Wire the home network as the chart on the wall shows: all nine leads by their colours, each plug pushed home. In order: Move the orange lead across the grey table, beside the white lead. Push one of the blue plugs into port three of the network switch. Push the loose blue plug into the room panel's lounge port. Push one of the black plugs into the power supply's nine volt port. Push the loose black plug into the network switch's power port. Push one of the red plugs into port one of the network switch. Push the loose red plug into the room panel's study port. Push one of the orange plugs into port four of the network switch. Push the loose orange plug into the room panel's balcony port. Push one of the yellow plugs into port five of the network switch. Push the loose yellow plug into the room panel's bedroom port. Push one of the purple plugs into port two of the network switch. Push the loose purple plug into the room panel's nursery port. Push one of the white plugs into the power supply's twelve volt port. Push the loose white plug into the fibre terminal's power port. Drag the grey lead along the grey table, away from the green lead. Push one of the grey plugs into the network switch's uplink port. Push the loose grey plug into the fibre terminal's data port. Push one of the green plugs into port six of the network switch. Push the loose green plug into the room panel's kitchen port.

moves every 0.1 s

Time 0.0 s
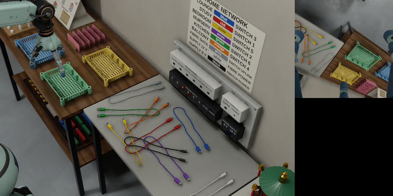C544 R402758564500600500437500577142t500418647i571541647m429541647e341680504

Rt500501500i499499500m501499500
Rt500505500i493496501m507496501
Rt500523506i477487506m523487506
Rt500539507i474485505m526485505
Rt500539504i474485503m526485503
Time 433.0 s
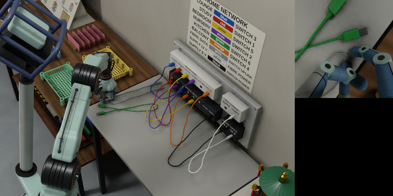C544 R450860615507599488451514586033t500528602i519512647m482511647e439759545

R497508503488500493500
R497510502489500493500i492495498m506496498
R499510501492500496500i488494498m510495498
R500510499i485493497m513495497
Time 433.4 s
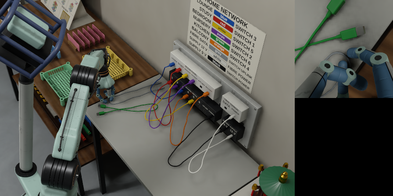C544 R449861616513596476452527583021t500528602i512505645m487505645e435767551

Ri488497499m512499499
Ri496503502m505505502
Ri506510505m496512505
hold
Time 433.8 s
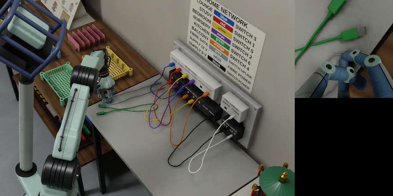C544 R449861615514596476452528583013t500528602i506503645m493504644e435768552

Ri509505501m491505500
Ri511505499m488504499
Ri512504499m488503499
Ri513504500m488504498
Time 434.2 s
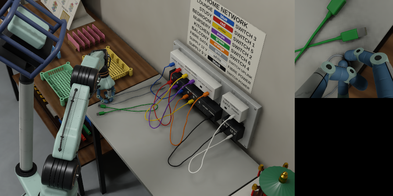C544 R449862615514596475452528583021t500528602i512505641m487505641e435768552

Ri518508503m485507501
Ri521512507m484510504
Ri515512507m488511506
hold
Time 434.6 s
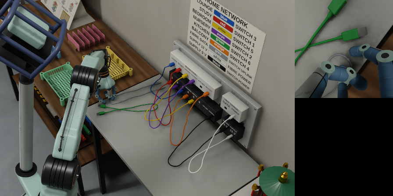C544 R449861615514596476452528583035t500528602i521508642m477510641e435768552

Ri492501503m511497502
Ri486499501m513498502
Ri485502501m514499502
Ri484503501m514500501
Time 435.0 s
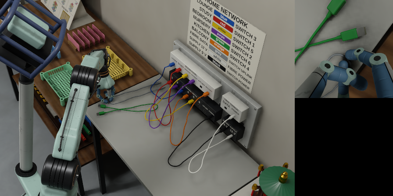C544 R449861616514596476452528583021t500529602i511505643m487506643e435768552

Ri492507502m509503502
Ri485495496m514496499
Ri480489484m520490485
Rm519490485
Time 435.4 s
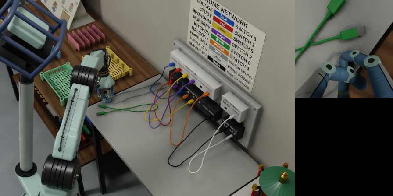C544 R449861616514596476452528583011t500528602i505501644m493501644e435768552

Ri481493485m518494486
hold
Ri481497487m519498488
Ri481496487m519497488
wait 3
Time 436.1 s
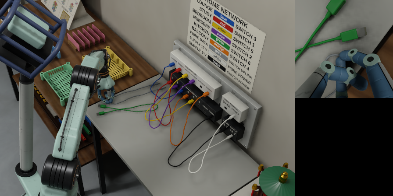C544 R449862615514596475452528583012t500528602i505497642m493497642e435768552

R500493500
R500484500501499500500
R499479498505494503500
R499480495509488507500
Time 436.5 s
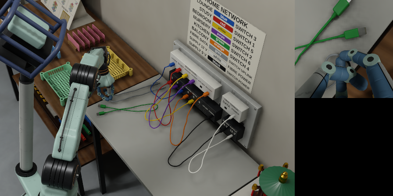C544 R449857615513597479448525582012t500528602i505497642m493497642e436764549

R500487494510488507500
hold
hold
hold
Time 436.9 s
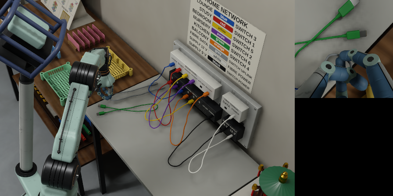C544 R449854614509599489439514578012t500528602i505497642m493497642e437756543

hold
R500498497504495504500
R499496495509489508500
R499495493511485511500
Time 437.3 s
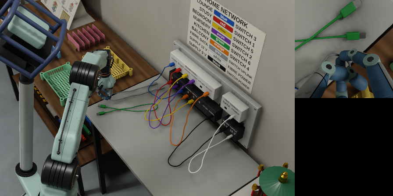C544 R448853613502600498430503571012t500528602i505497642m493497642e439752539

R499497493512483513500
R500498492511482515500
R500498492510482516500
R500498493510482516500
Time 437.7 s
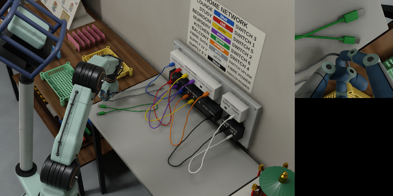C544 R447852610478597512416475549012t500528602i505497642m493497642e444747531

R501498493509482516500
R500498494507483516500
R500499495505485515500
R500499496504488512500
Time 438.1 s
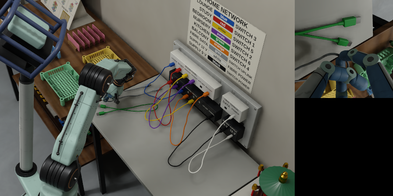C544 R446850608456589514415454527012t500528602i505497642m493497642e450749530

R500500497502491509500
R500500498501495505500
hold
hold
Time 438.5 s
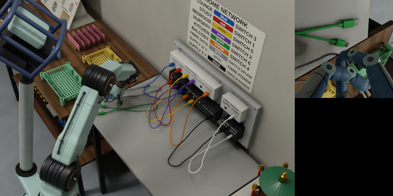C544 R446850607448585512417447519012t500528602i505497642m493497642e452752531

hold
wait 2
Ri513513505m489514505
hold
hold
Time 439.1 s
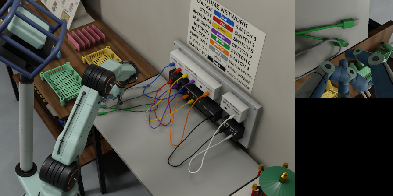C544 R446850607448585512417447519024t500528602i513507645m486508645e452752531

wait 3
Ri501501500
hold
hold
R499500501499507497500
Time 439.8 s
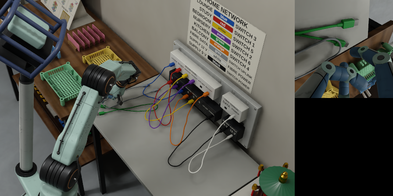C544 R446850607448585512417447519031t500528602i518510647m482511647e452752531

R497500502498515494500
R496499502497521492500
R496499502496524491500
R496499503495526491500
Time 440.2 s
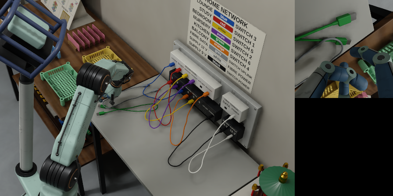C544 R445850608462590521422457545031t500528602i518510647m482511647e448746527

R495500503494527491500
R495500504493528491500
R496499504492528492500
R496500504492527494500
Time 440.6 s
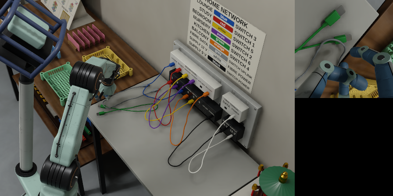C544 R444850609483596522442472577031t500529602i518510647m482511647e442742525

R496501504491527495500
R496501504490527496500
R496500505490528496500
R496500505490527497500
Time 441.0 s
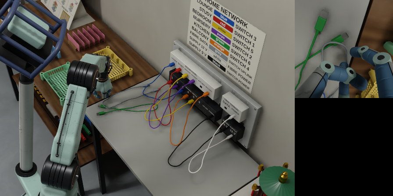C544 R443851611497599512477488597031t500528602i518510647m482511647e438744530

R497500504489527499500
R497501504489528500500
R497503504490527500500
R498511503492521501500
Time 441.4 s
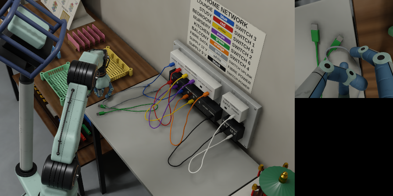C544 R441851612499600496518504598031t500528602i518511647m482511647e437751538

R499519502494514501500
R500520501497507501500
R500516500
R500509500
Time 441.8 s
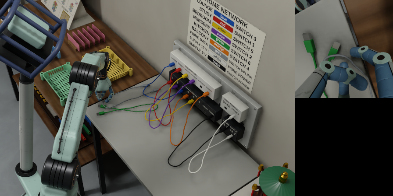C544 R441858613497600491530509595031t500528602i518511647m482511647e437756542

hold
R500500500
hold
Ri492495500m508495500
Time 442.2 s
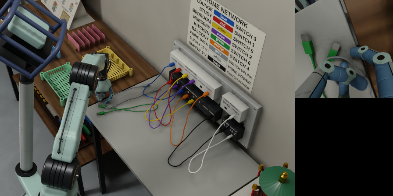C544 R441860613497600491530509595031t500528602i518511647m482511647e437756543

R500500500500501500500i479488488m521488488
Ri479488487m521487487
R500500500500500500500i481489487m519489487
hold
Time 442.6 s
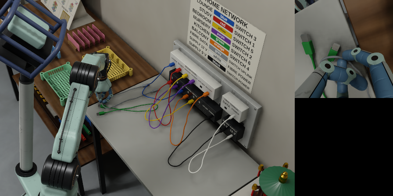C544 R441860613497600491530509595014t500528602i508500641m492500641e438756543

Rm515496491
hold
Ri485498491
hold
hold
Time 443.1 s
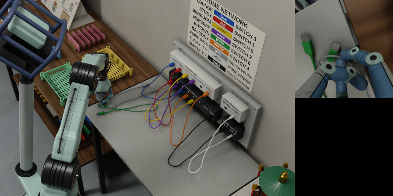C544 R441860613497600491530509595015t500528602i508498641m492498641e437756543

R500489499501495500500
R499477498502490499500
R499466496503486499500
R500459496504483499500
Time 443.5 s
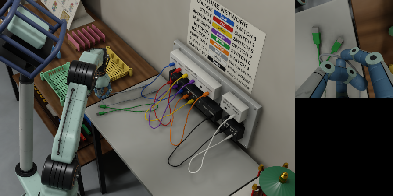C544 R441848612499600495514505599015t500528602i508498641m492498641e437751538

R502454496504482500500
R503453495504481500500
R504453495503481500500
R505452494503481500500
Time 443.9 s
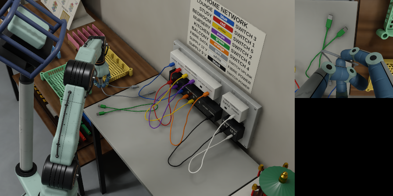C544 R442827610500600501485499599014t500528602i508498641m492498641e436742528

R506453494503481501500
R508454494504481501500
R509454492503481502500
R510455490502481502500
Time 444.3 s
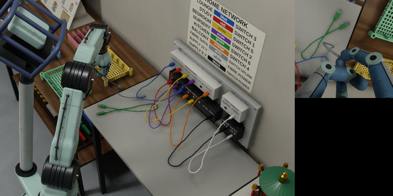C544 R446807606497600506457493590015t500528602i508498641m492498641e436736518

R511457489502482501500
R511462488502483501500
R510470488502486501500
R508480490501490501500
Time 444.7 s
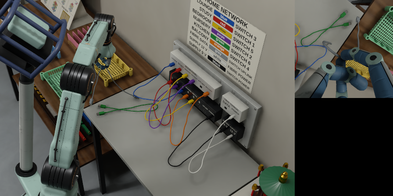C544 R450792601494599509438489578014t500528602i508498641m492498641e437733512

R505490494500495500500
hold
hold
R499500501
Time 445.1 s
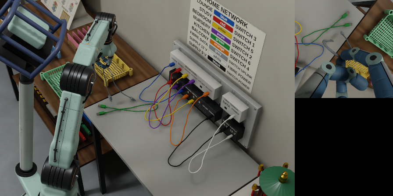C544 R451791600494599508436490576015t500528602i508498641m492498641e437732511

hold
R500500500
hold
hold
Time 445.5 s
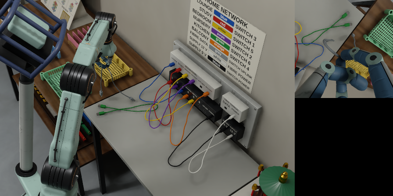C544 R451790600494599508436490576015t500528602i508498641m492498641e437732511

hold
hold
hold
hold
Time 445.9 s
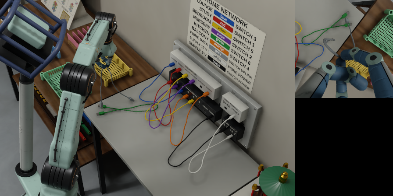C544 R451790600494599508436490576014t500528602i508498641m492498641e437732511

hold
hold
hold
hold
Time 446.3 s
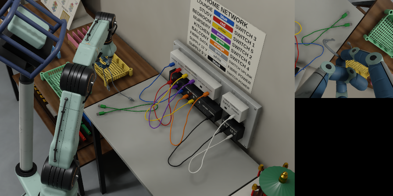C544 R451791600494599508436490576015t500528602i508498641m492498641e437732511

hold
hold
hold
hold
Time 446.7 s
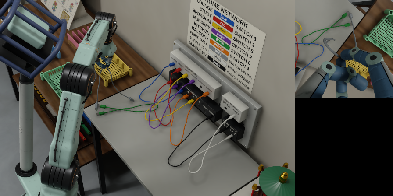C544 R451791600494599508436490576014t500528602i508498641m492498641e437732511

hold
hold
hold
hold
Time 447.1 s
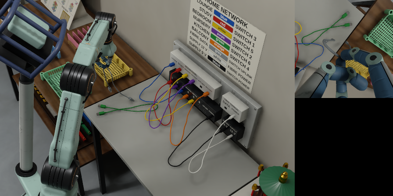C544 R451791600494599508436490576015t500528602i508498641m492498641e437732511

hold
hold
hold
hold
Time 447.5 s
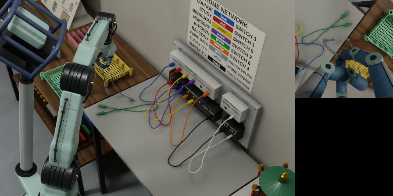C544 R451791600494599508436490576015t500528602i508498641m492498641e437732511

hold
hold
hold
hold
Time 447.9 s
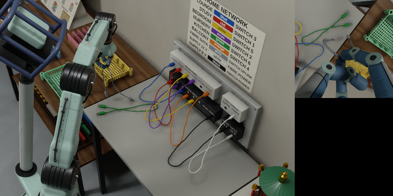C544 R451791600494599508436490576014t500528602i508498641m492498641e437732511

hold
hold
R506498492500493500500
R512496482500486501500
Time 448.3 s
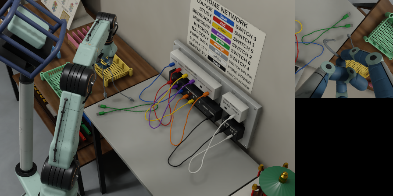C544 R452790598493599508431490571015t500528602i508498641m492498641e438732510

R518495472500481501500
R522496467499478500500
R524498465499477500500
R525500464500477500500
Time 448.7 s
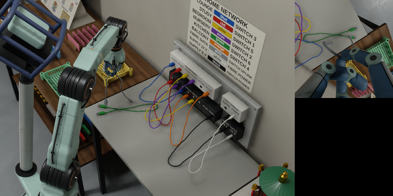C544 R462789583490599505411489545014t500528602i508498641m492498641e438729501

R525504463500479500500
R524507464499482499500
R524510465499484499500
R524513466499485499500
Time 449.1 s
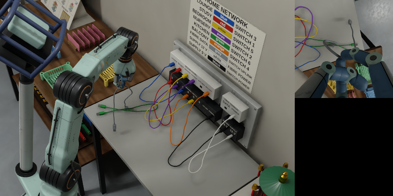C544 R472793568490599502403490520015t500528602i508498641m492498641e437726492

R523517466499487499500
R521520468499489499500
R520523469500491499500
R520527470500493499500
